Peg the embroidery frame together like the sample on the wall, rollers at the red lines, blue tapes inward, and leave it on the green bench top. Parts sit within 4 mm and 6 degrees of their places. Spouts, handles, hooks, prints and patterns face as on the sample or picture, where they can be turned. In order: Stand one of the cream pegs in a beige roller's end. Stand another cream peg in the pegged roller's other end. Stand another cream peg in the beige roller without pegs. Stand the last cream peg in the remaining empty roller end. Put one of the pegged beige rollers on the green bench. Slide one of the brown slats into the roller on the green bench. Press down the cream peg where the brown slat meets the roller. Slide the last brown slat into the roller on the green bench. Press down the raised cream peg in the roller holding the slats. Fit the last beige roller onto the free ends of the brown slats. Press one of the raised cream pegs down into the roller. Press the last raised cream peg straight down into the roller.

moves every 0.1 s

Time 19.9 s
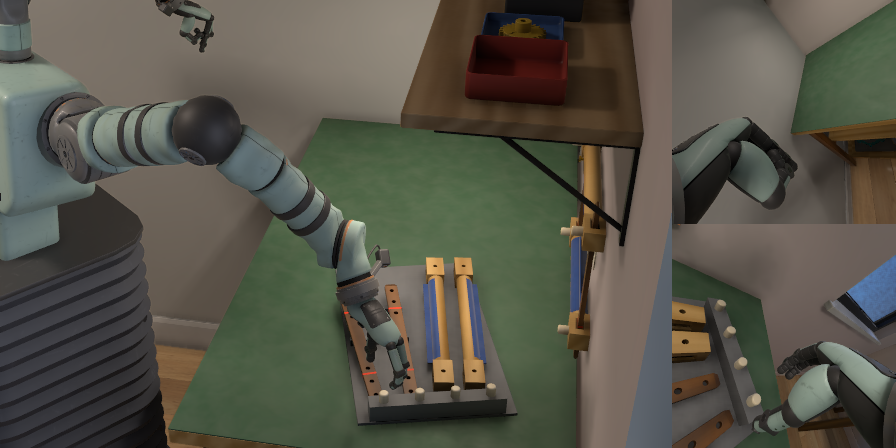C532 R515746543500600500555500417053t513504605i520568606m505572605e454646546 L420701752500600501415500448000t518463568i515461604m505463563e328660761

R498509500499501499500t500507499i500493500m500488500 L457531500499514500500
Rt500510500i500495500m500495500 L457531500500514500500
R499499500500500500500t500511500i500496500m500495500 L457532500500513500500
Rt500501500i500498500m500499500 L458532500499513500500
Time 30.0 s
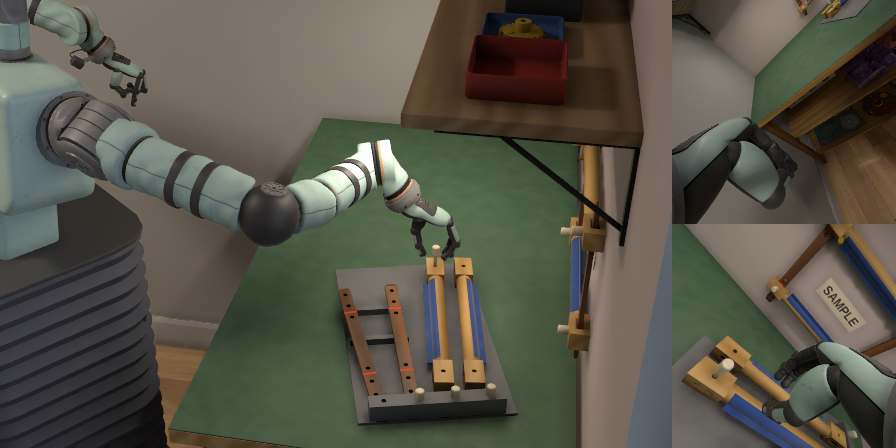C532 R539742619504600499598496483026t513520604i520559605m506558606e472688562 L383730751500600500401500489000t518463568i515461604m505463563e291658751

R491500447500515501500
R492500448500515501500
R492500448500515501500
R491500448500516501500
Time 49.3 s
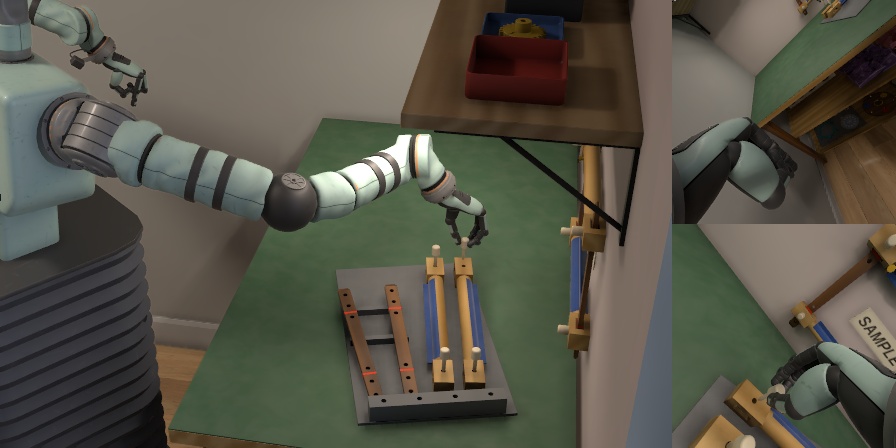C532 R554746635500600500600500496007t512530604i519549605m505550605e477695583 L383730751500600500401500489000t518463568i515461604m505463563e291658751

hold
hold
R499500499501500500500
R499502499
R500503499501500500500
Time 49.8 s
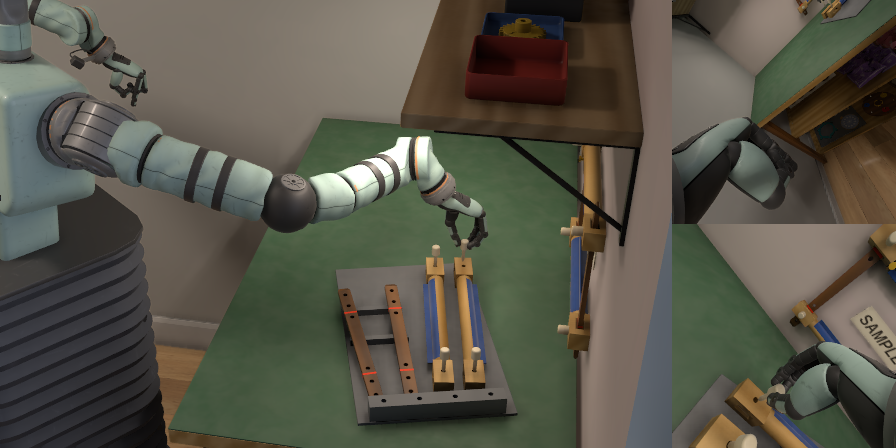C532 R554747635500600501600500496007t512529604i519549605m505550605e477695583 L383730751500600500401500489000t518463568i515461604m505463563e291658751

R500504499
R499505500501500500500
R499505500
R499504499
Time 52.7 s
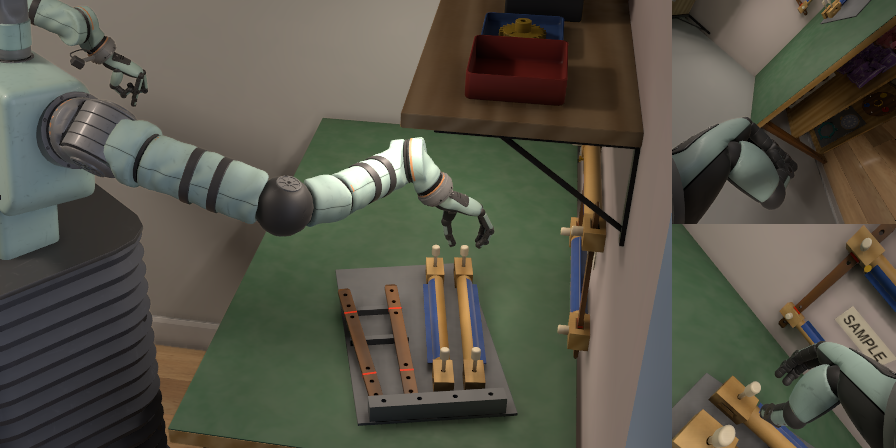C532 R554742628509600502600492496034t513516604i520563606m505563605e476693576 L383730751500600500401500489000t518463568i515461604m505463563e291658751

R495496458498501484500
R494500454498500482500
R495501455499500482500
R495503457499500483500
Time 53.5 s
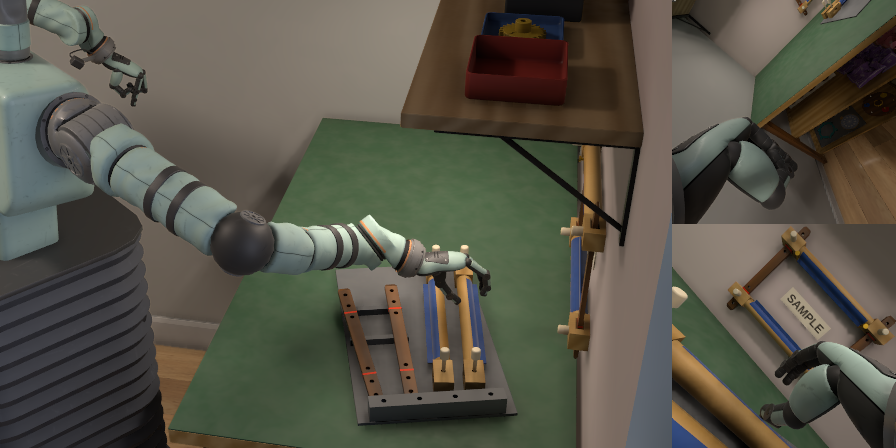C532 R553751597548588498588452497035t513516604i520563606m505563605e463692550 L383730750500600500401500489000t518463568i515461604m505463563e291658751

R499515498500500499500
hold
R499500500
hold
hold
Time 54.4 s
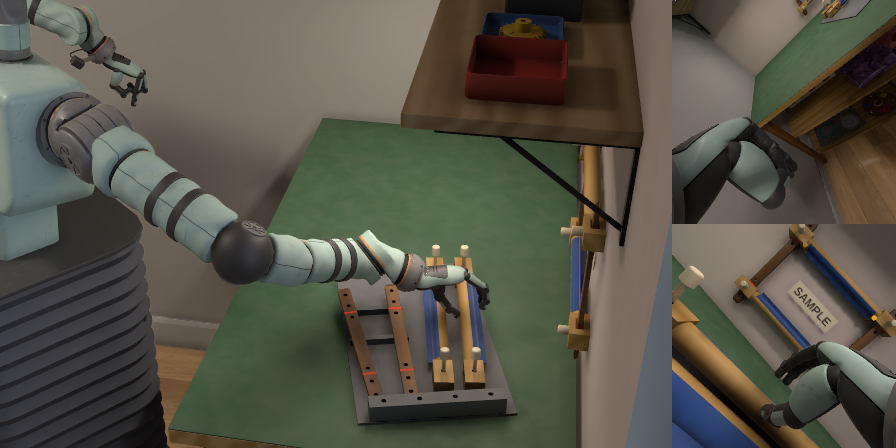C532 R553757597548587499587452497035t513516604i520563606m505563605e462698552 L383730751500600500401500489000t518463568i515461604m505463563e291658751

R499515499e500512506
R499513500t500503500i500496500m500498500e499511505
R498509500t500499500i500494500m500492500e499508504
R499505500i500494500m500489500e500505503
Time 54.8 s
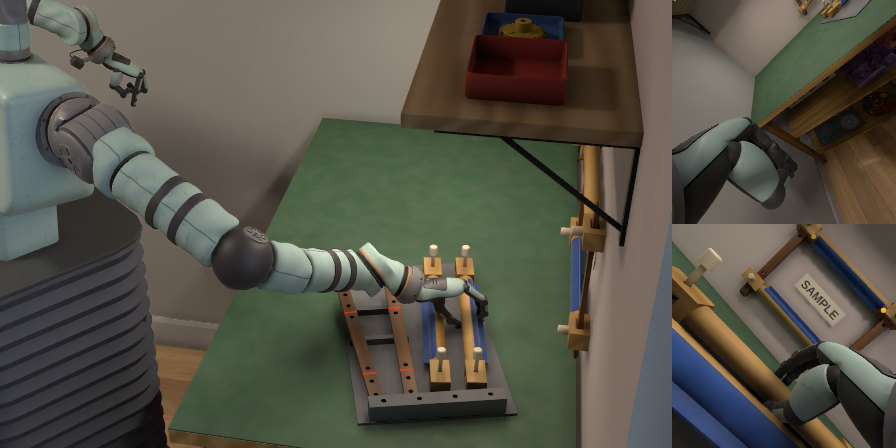C532 R553763597548588499587452497027t513520604i520560606m505561605e462702554 L382730751500600500401500489000t518463568i515461604m505463563e291658751

Ri500494499m500495500
R498501499t500504499i500497499m500499499
Rt501514497i499493498m500496497
Rt502523493i498489497m500490496
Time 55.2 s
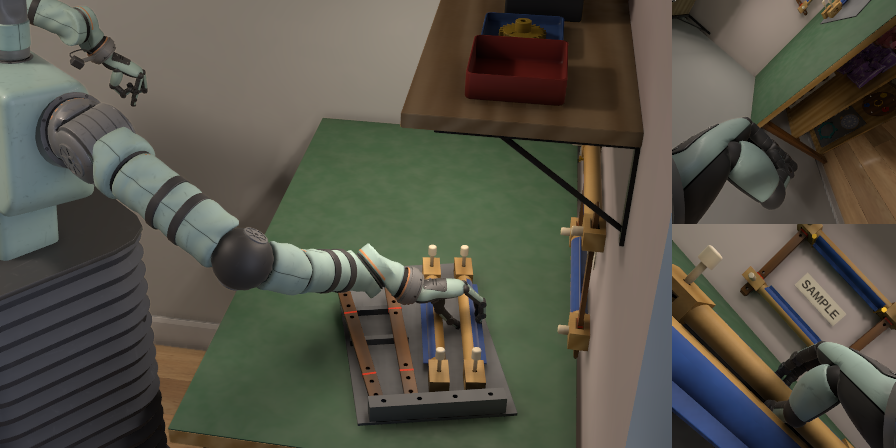C532 R553763597548588499587452497024t513521604i520557605m505558605e462702554 L382730751500600500401500489000t518463568i515461604m505463563e291658751

R499497499t503525491i498487496m499488495
R499491499i498486496
R500481499t503524491m499488495
R499472500i498486496
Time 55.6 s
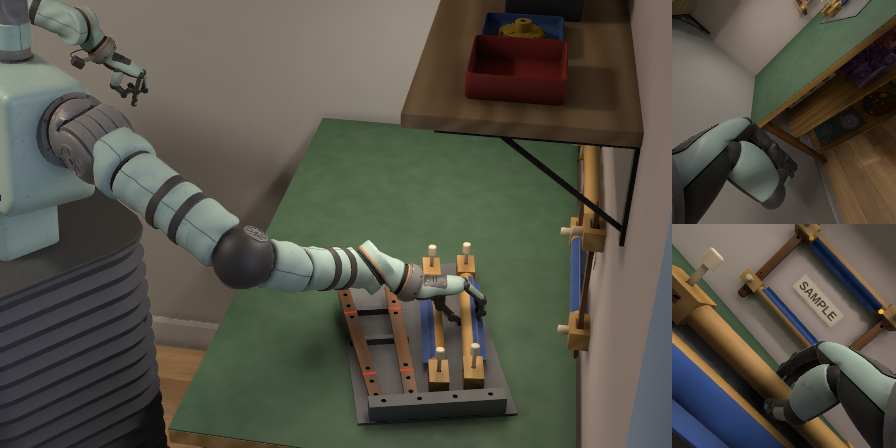C532 R553760597548588499587452497022t513523604i520557605m505557605e462700552 L383730750500600500401500489000t518463568i515461604m505463563e291658751

R499464500
R498461501
R496464505e503476495
R493469511e503481498
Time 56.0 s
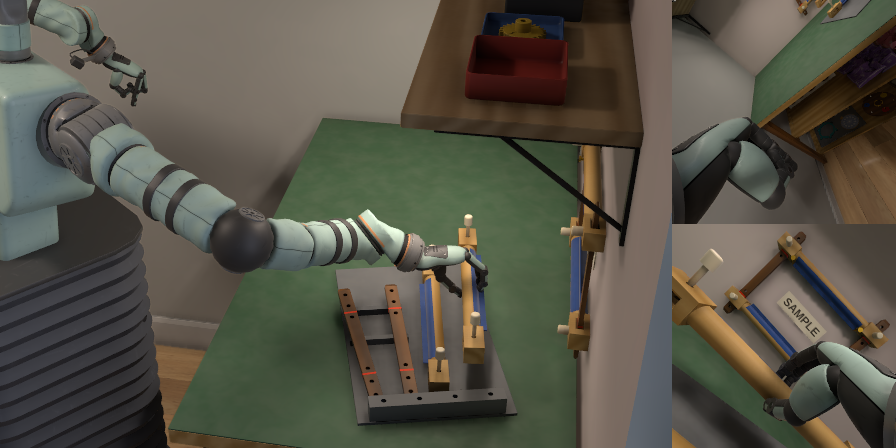C532 R552745598549587499587451497022t513522604i519557605m505557605e463689549 L383730750500600500401500489000t518463568i515461604m505463563e291658751

R486479522500501500500e503496503
R479488533e505509509
R475494540500501500500e506518514
R473497545500502500500e507525519
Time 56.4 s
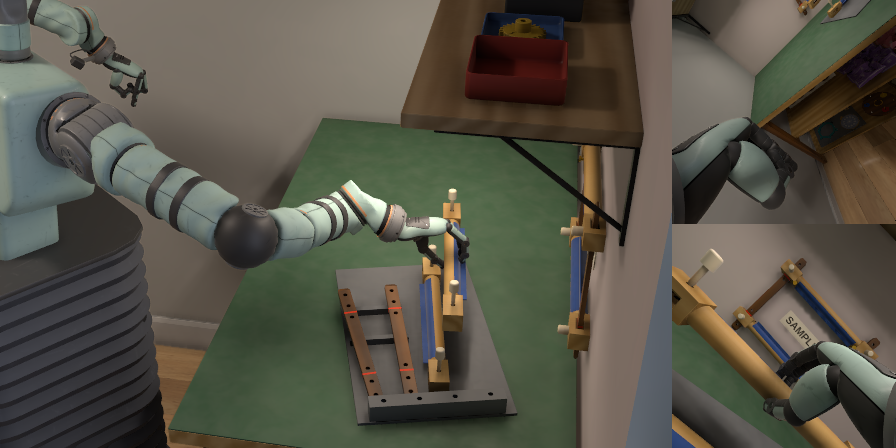C532 R545739609548587498587452496022t513522604i519557605m505557605e465691552 L383730750500600500401500488000t518463568i515461604m505463563e291658751

R472499545e507528523
R472499545500501500500e506530527
R472498545500502499500e504531531
R472498545e503531535
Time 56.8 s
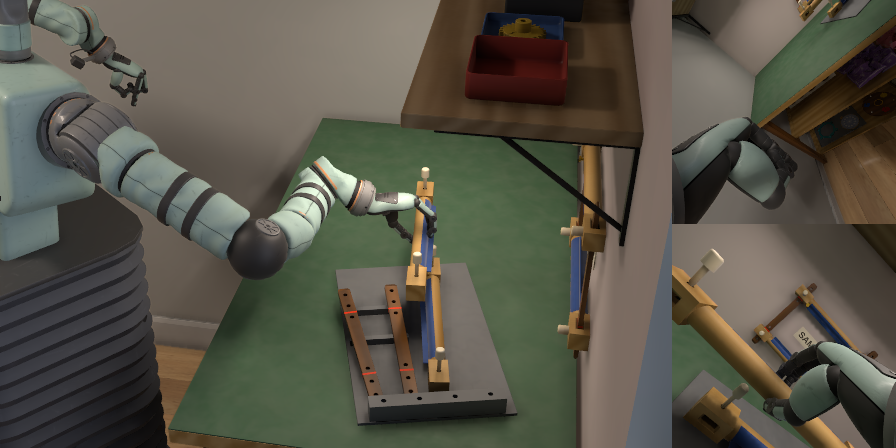C532 R531739632549587496587451493022t513522604i519557605m505557604e467704564 L383730751500600500401500489000t518463568i515461604m505463563e291658751

R472498545500501500500e501530538
R473499544500502500500t501524491m500489496e499529542
R473499544e496526544
R472499545500501500500e494524546
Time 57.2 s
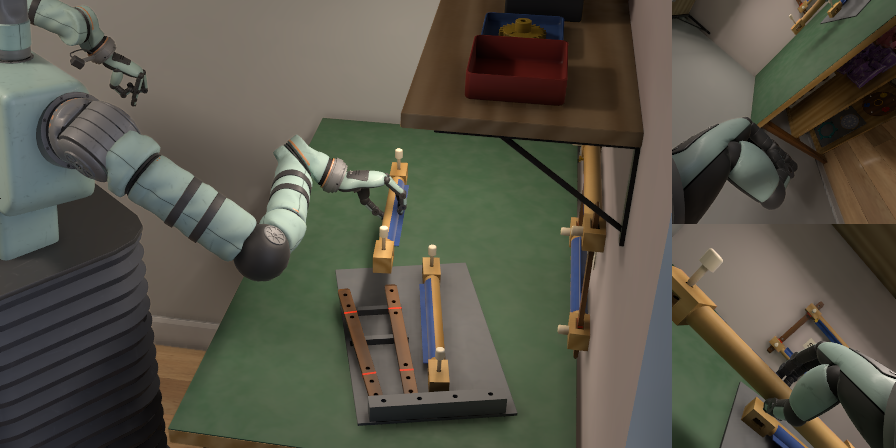C532 R519739652549587495587451491022t512522604i519557605m505557605e466717582 L383730751500600500401500489000t518463568i515461604m505463563e291658751

R472498545501501500500e491521548
R473498544501501500500e489517548
R473498544500502500500e487513549
R472499544e485510549
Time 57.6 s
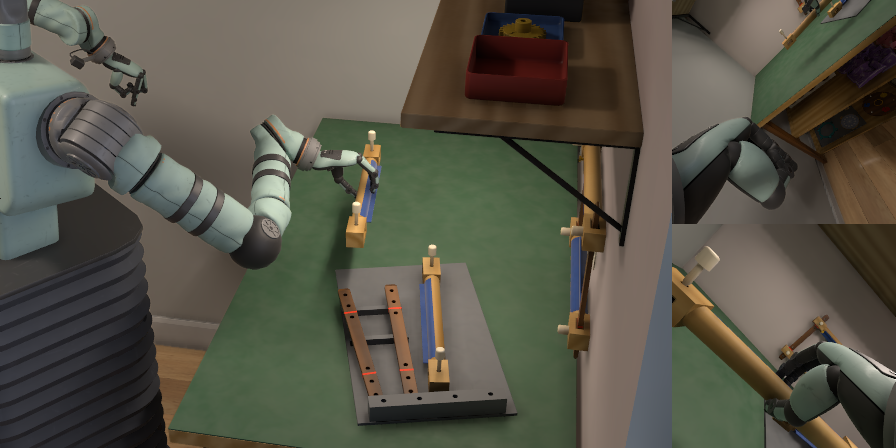C532 R508739669548587494587451489022t512522604i519557605m505557605e460725603 L382730751500600500401500488000t518463568i515461604m505463563e291658751

R472499544500501500500e483506548
R473498543501501500500e482501547
R473498543501501500500e481497547
R473499543500501500500e480493546
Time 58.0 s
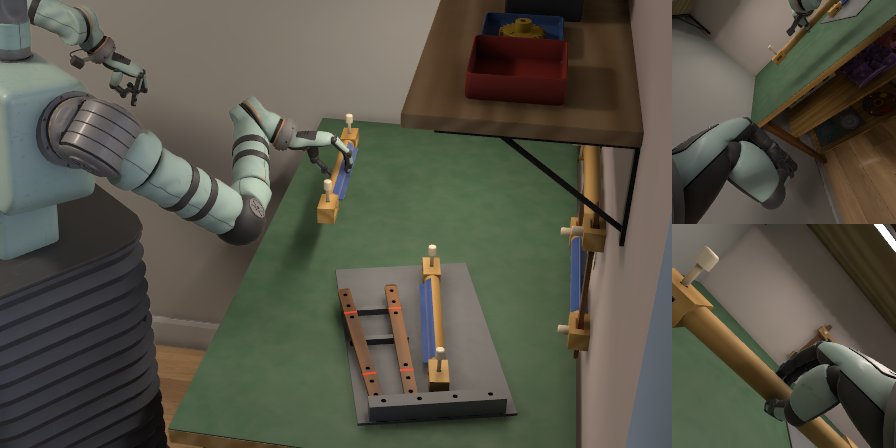C532 R494740692548587493586451487022t511522604i520557605m505557605e452727624 L382730751500600500401500488000t518463568i515461604m505463563e291658751

R474502541500501500500e480491542
R477506535501501500500e481489536
R485517523t504524491e486492524
R492527512e491496513
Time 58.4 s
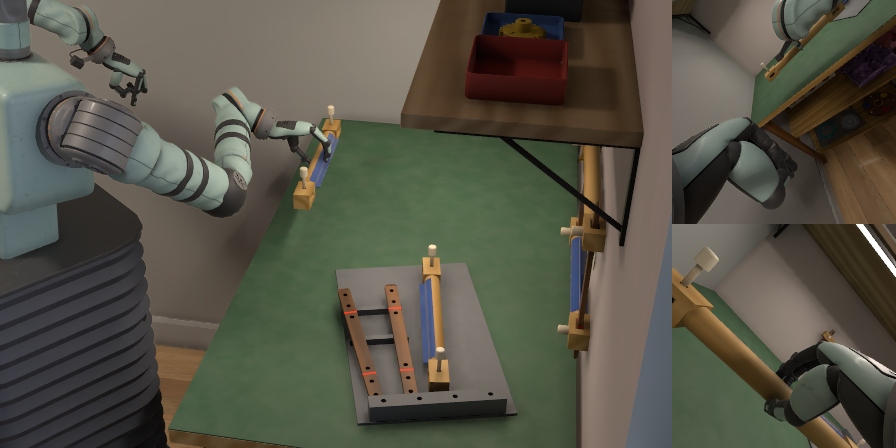C532 R485744708548587492586451485022t511522604i520557605m505557605e443723639 L382730751500600500401500488000t518463568i515461604m505463563e291658751

R496535504e494500507
R499538500e495501505
R500532498e496501504
R499522498e496500504
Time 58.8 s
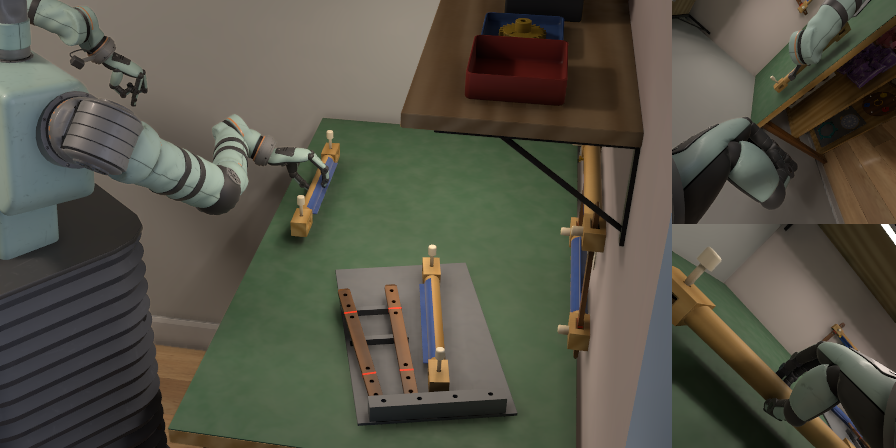C532 R484760709548587492586451485022t512522604i520557605m505557605e440723642 L382730751500600500401500489000t518463568i515461604m505463563e291658751

R499511498e498499503
Re500499502
hold
hold
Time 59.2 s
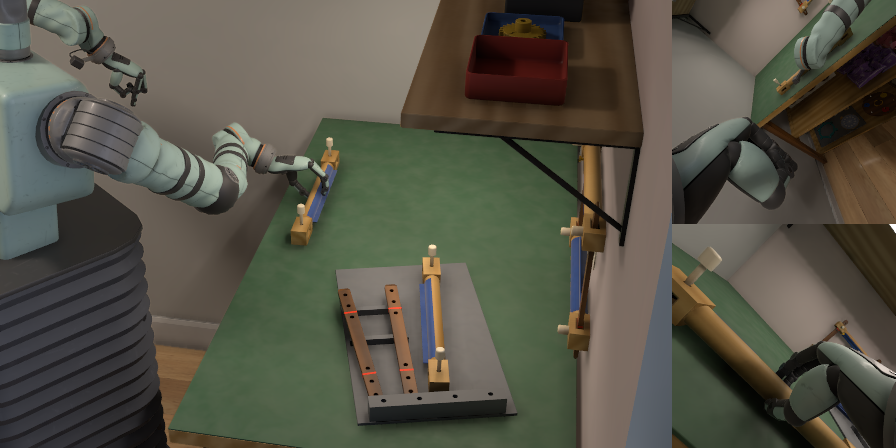C532 R484764709548587492586451485022t512522604i520557605m505557605e440723642 L382730751500600500401500489000t518463568i515461604m505463563e291658751

hold
hold
R500498498
R500498497
hold
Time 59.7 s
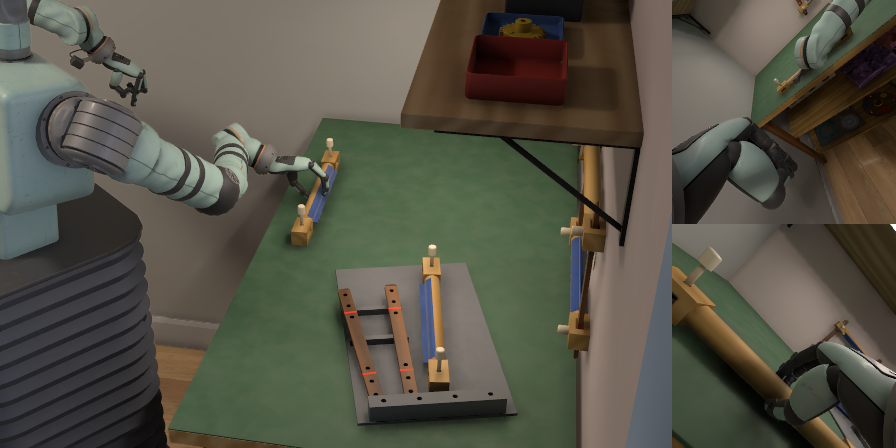C532 R484764709548587492586451485022t512522604i520557605m505557605e440723641 L382730751500600500401500489000t518463568i515461604m505463563e291658751

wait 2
R500498499
R500499499501500501500t502519494i499489497m500491497
R500500498t501507498i500496499m500497499
R500499498501500501500t500499500i500501500m500501500
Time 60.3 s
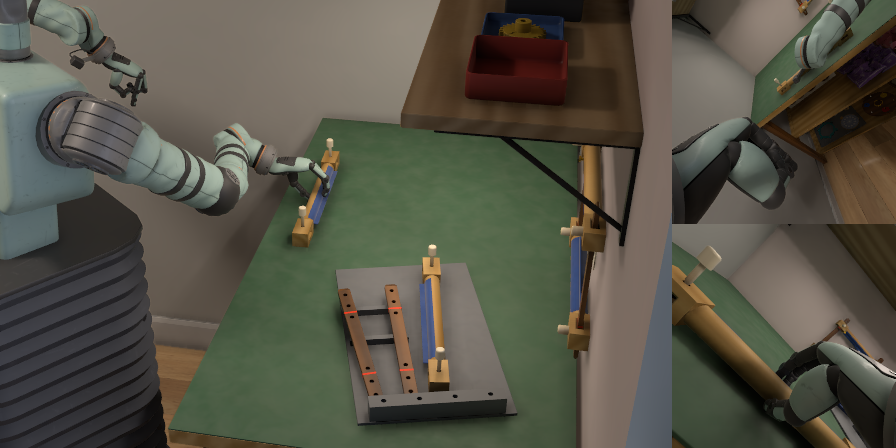C532 R484764709547588493587452485023t512521604i520557605m505557605e440724641 L382730751500600500401500489000t518463568i515461604m505463563e291658751

R499497498t500499500m500501500
R499494498t500499500i499502500m500502500
R500484499t500499500i500502500m500502500
R500474499t500495500i500505500m500505500
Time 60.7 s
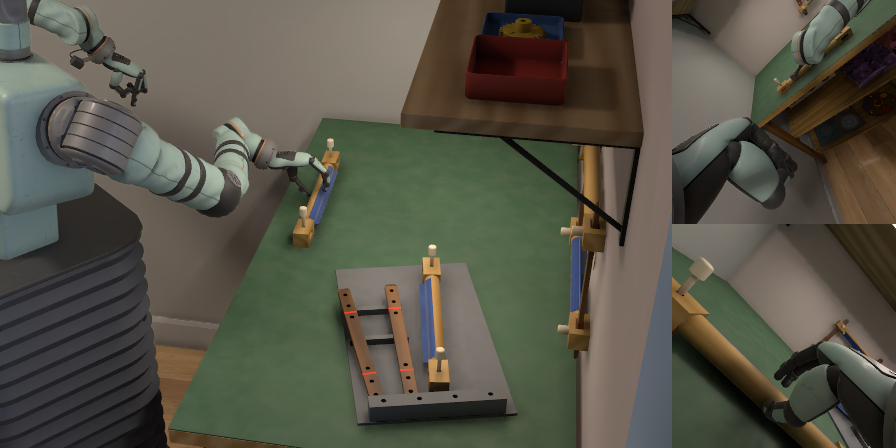C532 R484761709547588494587453484027t512520604i519559606m505559605e441724640 L382730751500600500401500489000t518463568i515461604m505463563e291658751

R500468498m500503500
R500467498t500496500m500502500
R500476499m500501500
R500486499t501500500
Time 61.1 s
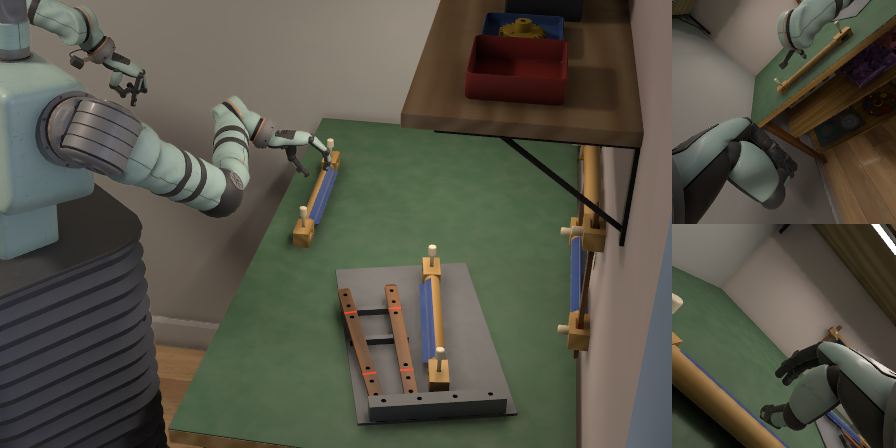C532 R484748709546588494587453485035t512515604i520563606m505563605e442724640 L382730751500600500401500489000t518463568i515461604m505463563e291658751

R500493499
hold
hold
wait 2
Re493504502
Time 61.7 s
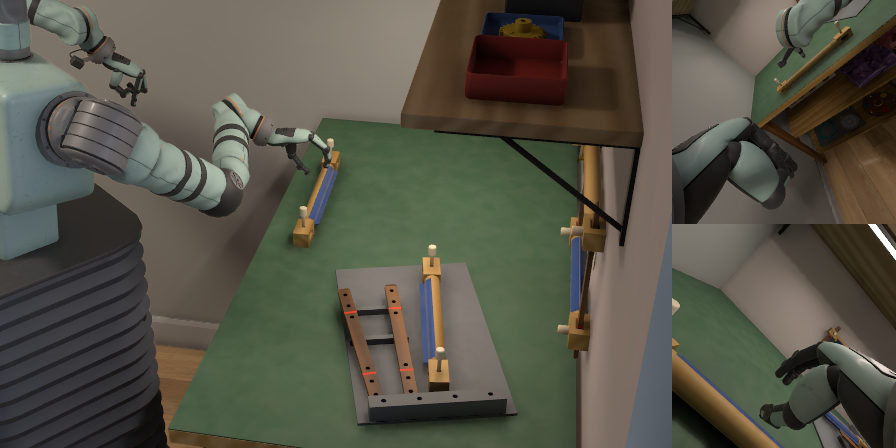C532 R484747709547588493587453484035t513515604i520563606m505563605e442723640 L382730751500600500401500489000t518463568i515461604m505463563e291658751

Re488507502
hold
hold
hold
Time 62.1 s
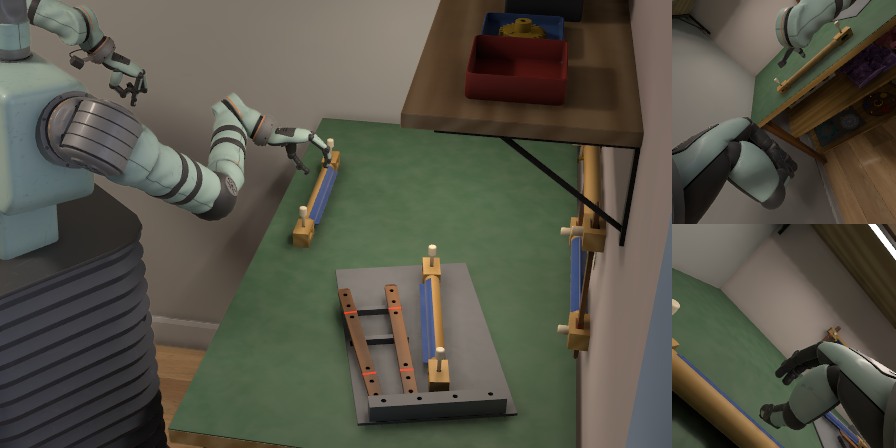C532 R484747709547588493587453484035t513515604i520563606m505563605e439725640 L382730751500600500401500489000t518463568i515461604m505463563e291658751

R500492498
R500484498
R499480499
R499479499
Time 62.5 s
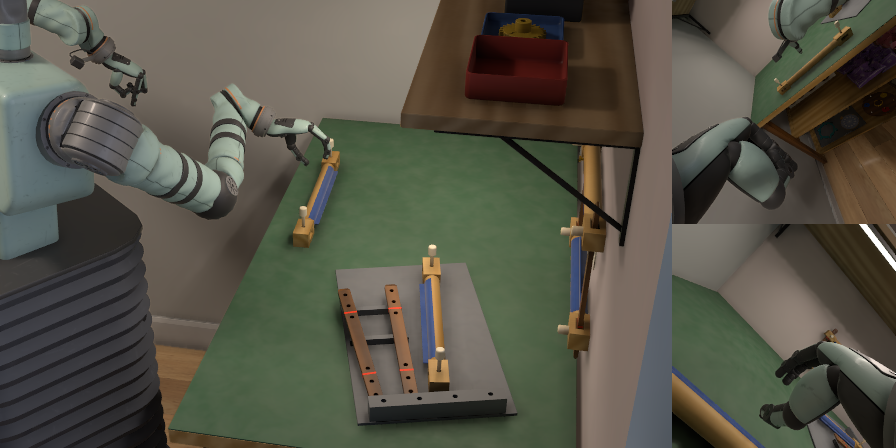C532 R484742709547588494587453485035t513515604i520563606m505563605e439725641 L382730751500600500401500489000t518463568i515461604m505463563e291658751

R500486499
hold
R500498498
hold
B501500500
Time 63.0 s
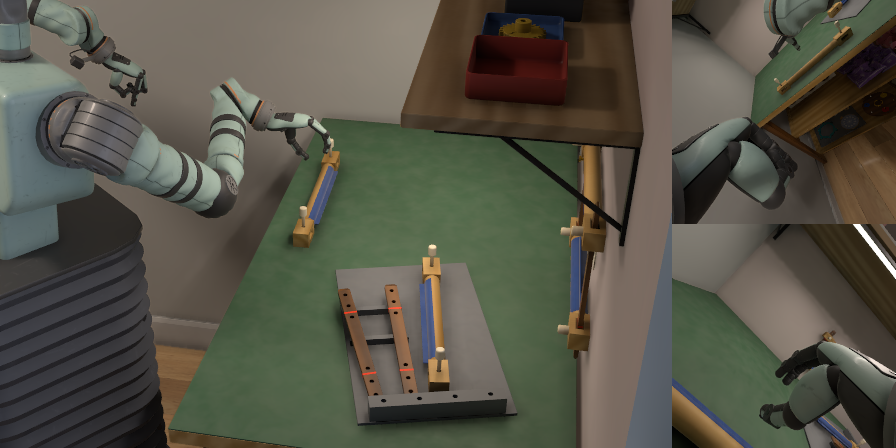C532 R484739709547588493587453485035t513515604i520563606m505563605e439725641 L382730751500600500401500489000t518463568i515461604m505463563e291658751

B507502496
B520504489
B533506483
B544507477
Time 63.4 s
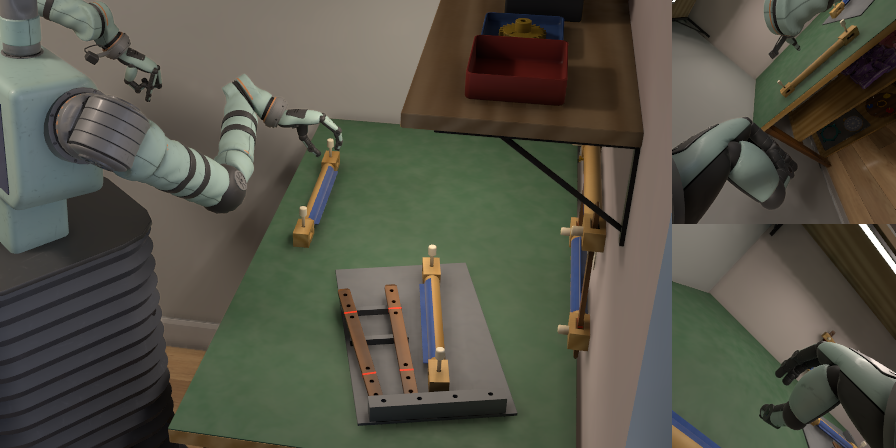C532 R492738711547588492586452481035t513515604i520563606m505563605e444724645 L393730757501600500400501492000t518463568i515461604m505463563e300658759

B552508473
B555509471
B554509471
B550508473
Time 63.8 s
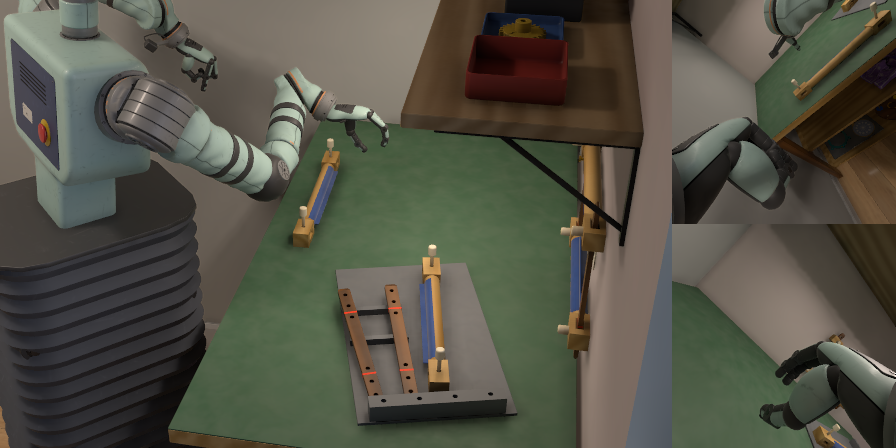C532 R514740718545588488585453475035t513515604i520563606m505563605e461725655 L418731772500600499400500500000t518463568i515461604m505463563e327658782

B542507478
B530506484
B517503491
hold
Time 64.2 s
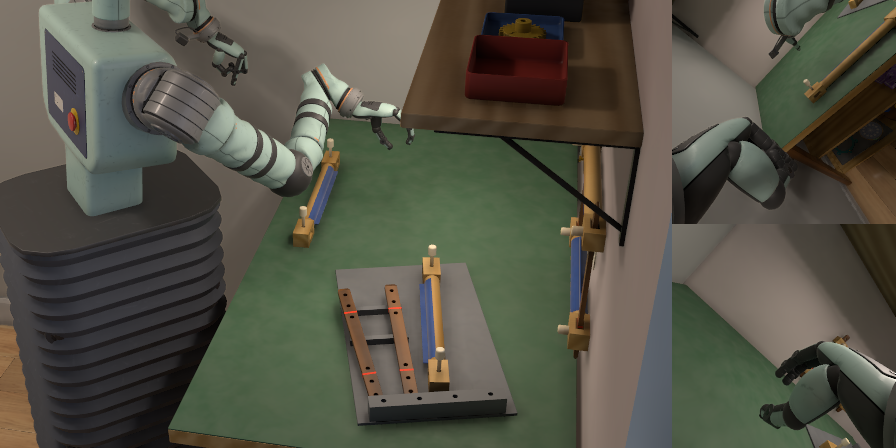C532 R528739721545588485583453470035t513515604i520563606m505563605e471725660 L435731779500600499400500505000t518463568i515461604m505463563e344658794

hold
hold
hold
hold
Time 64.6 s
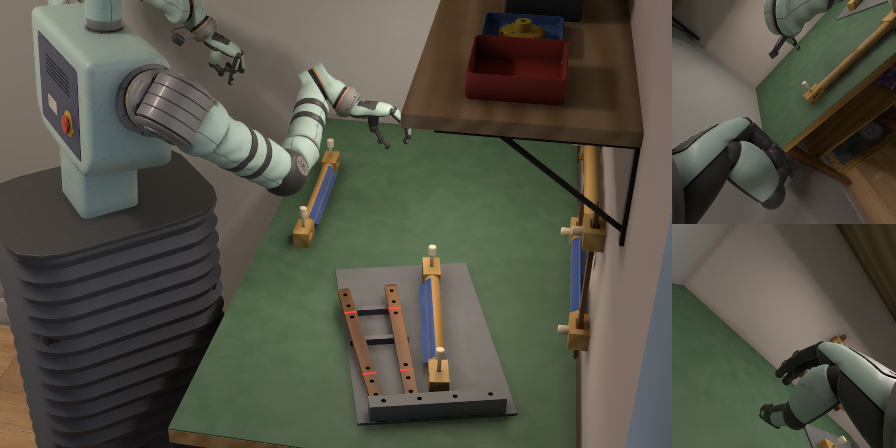C532 R526739719545588486583453470035t513515604i520563606m505563605e471725661 L433730778500600500400500505000t518463568i515461604m505463563e344658794

hold
hold
hold
hold
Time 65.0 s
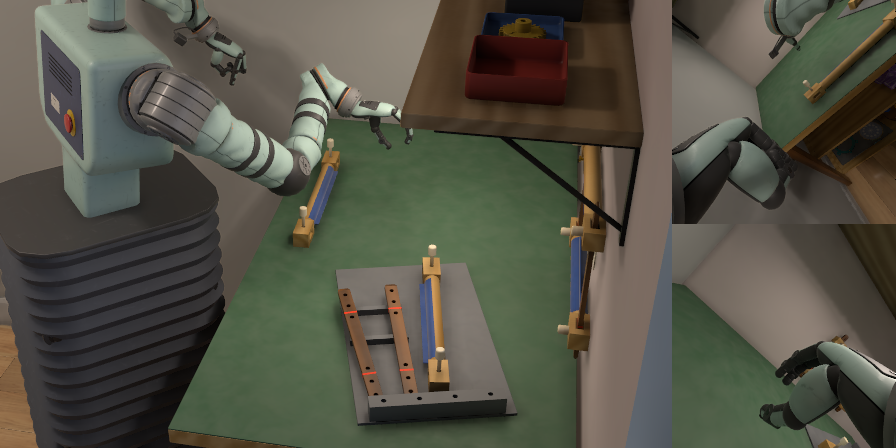C532 R527739720545588486583453470035t513515604i520563606m505563605e471725661 L434730778500600500400500505000t518463568i515461604m505463563e344658794

hold
R499500491500499501500i500499500
R498501482500498502500t500507499i500496499m500497499
R495501468501497503500t500502500i500497500m500498500
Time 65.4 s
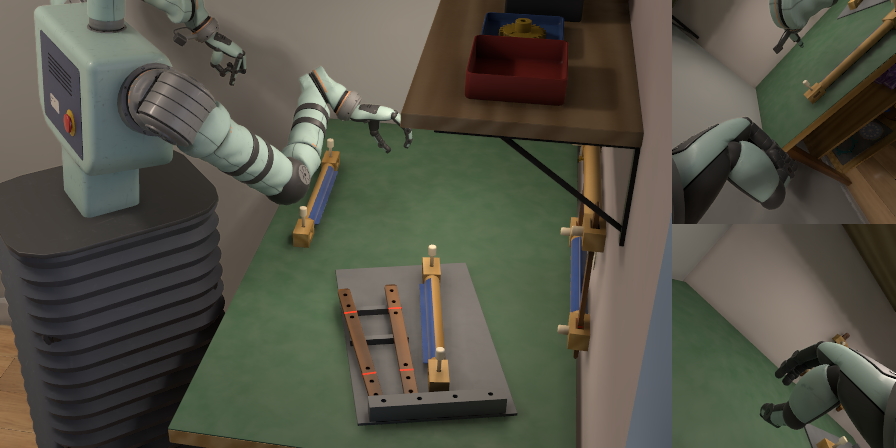C532 R526739716544589486584454471033t513516604i520562605m505563605e471727657 L434730779500600500400500505000t518463568i515461604m505463563e344658794

R493502455501495504500t500506500i500497500m500497500
R492503449501495505500t501514497i500493498m500493498e498521451
R492504447501495505500t500501500i500499500m500499500e497517450
R492504447501495505500t500496501i500502501e495514448
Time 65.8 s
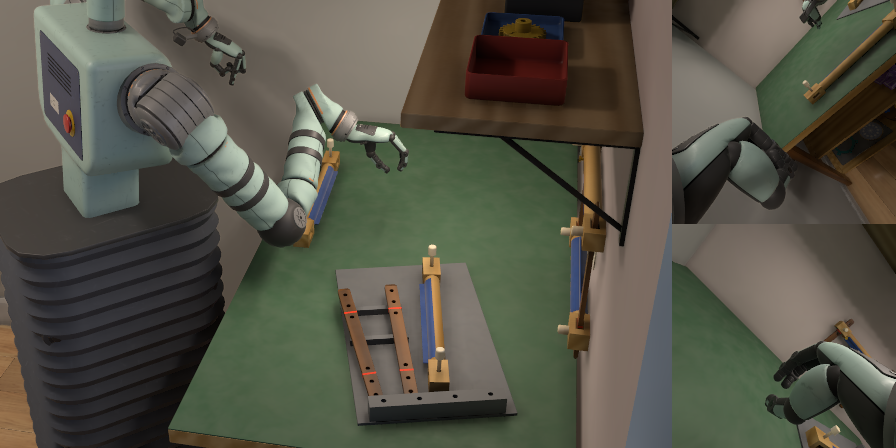C532 R523741693538592493590462479020t513525603i520557605m505558604e470737636 L434730778500600500400500505000t518463568i515461604m505463563e344658794

R492504447501495505500t499492502i500504501
R492504447501495505500
R492505446501494506500
R493505446500494506500e491495440
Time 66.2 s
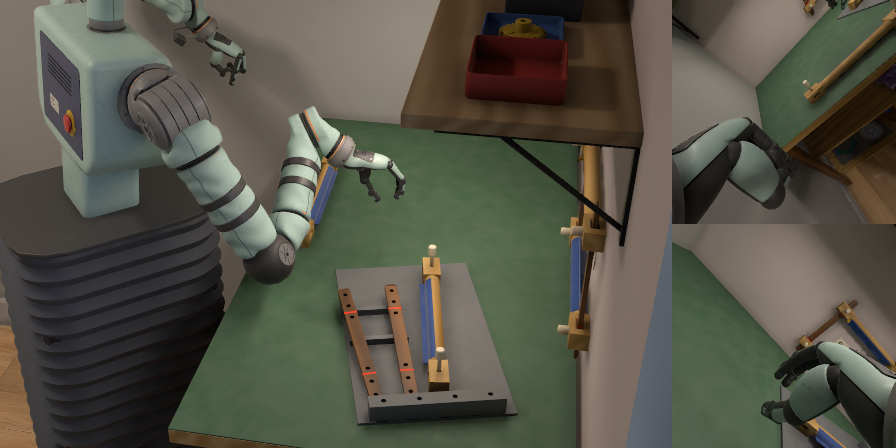C532 R519744670530595498594470487028t513519605i520560605m505560605e466740611 L434730778500600500400500505000t518463568i515461604m505463563e344658794

R493504446500495505500e491488439
R492504447501495505500e488481437
R492504447501495506500e485473436
R492504447501495506500e482465436
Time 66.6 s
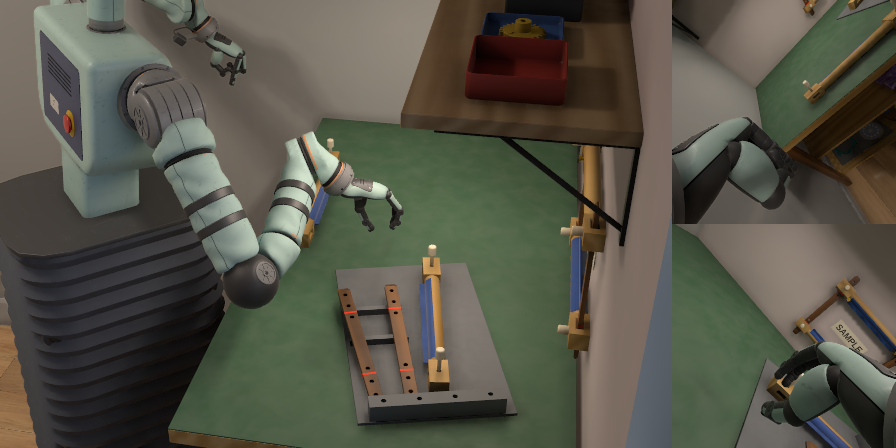C532 R516746646523597501597477495029t513519605i520560605m505560605e461731582 L434730778500600500400500505000t518463568i515461604m505463563e344658794

R492504447501495505500
R492504447501494505500
R492504448501494505500
R491504449501495505500
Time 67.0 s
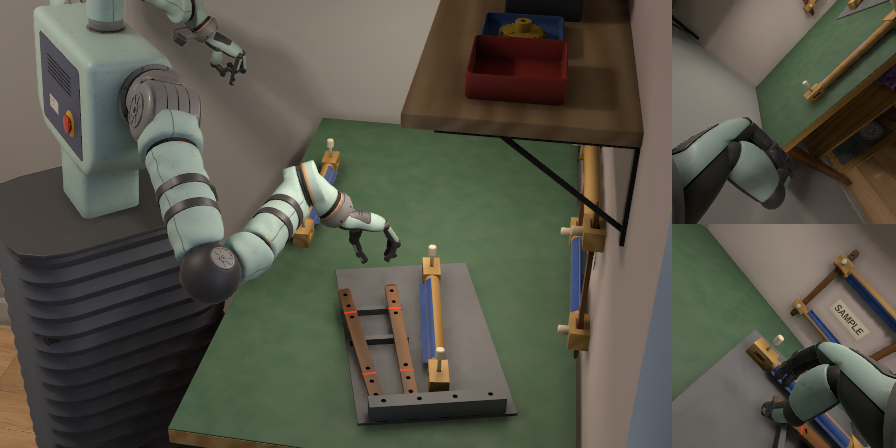C532 R513749623515599504599485504029t513519605i520560605m505560605e450710556 L434730778500600500400500505000t518463568i515461604m505463563e344658794

R491504449501495505500
R491504448501494505500
R491504448501494505500
R491505448501495506500
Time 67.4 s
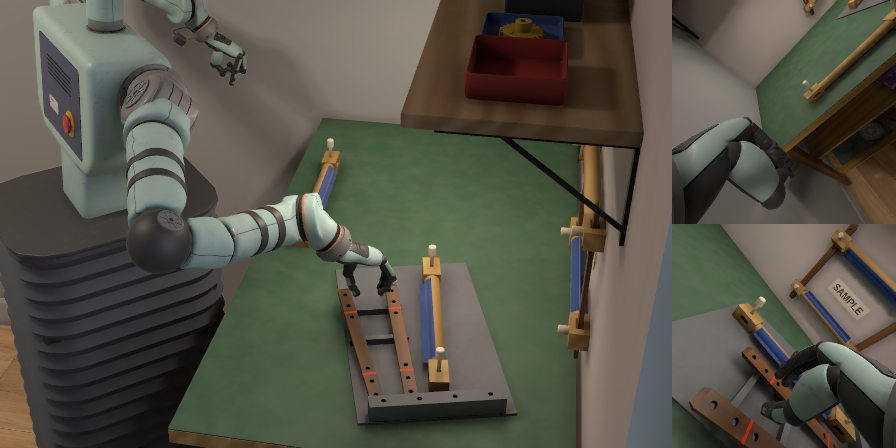C532 R509751600506600507599493513029t513519605i520560605m505560605e434688545 L434730778500600500400500505000t518463568i515461604m505463563e344658794

R492505449501495505500e477469494
R493507454501495504500e480482497
R493509462500496504500e489489499
R496510475500497502500e494499500
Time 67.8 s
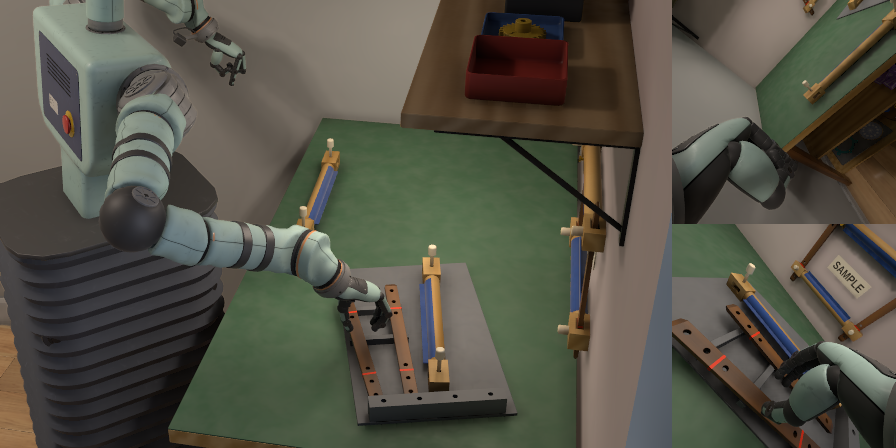C532 R507755581499600509598500519029t513519605i520560605m505560605e427677543 L434730778500600500400500505000t518463568i515461604m505463563e344658794

R498508488e495504500
R498504496e500504501
R499501499e500501500
Re500501500
